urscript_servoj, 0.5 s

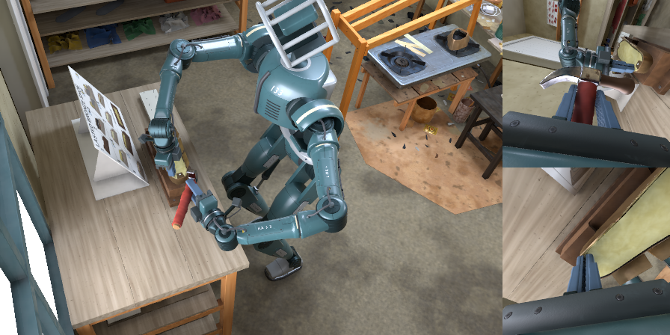R joints 100 1 -109 67 -66 76 96, 488 51 105, -10 7 -99, -56 -83 0, 3. L joints 85 72 -97 90 4 63 167, 483 244 251, 17 -99 -1, 0 1 -100, 30. Torso joints 352. Base. Camera 763 1140 1476, -30 -57 -77, -91 40 7
servoj([1.7425, 0.0165, -1.9016, 1.1744, -1.1565, 1.3275, 1.6669]) # right
rq_move(249) # right
servoj([1.4811, 1.2624, -1.6907, 1.5652, 0.0676, 1.1054, 2.9172]) # left
rq_move(184) # left
set_torso([0.352])
set_base([0.000, 0.000, 0.0000])

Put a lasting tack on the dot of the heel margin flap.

servoj([1.7525, 0.0602, -1.9064, 1.2494, -1.1595, 1.3148, 1.6914]) # right
rq_move(247) # right
servoj([1.4810, 1.2627, -1.6898, 1.5661, 0.0701, 1.1054, 2.9172]) # left
rq_move(254) # left
set_base([0.000, 0.000, 0.0001])
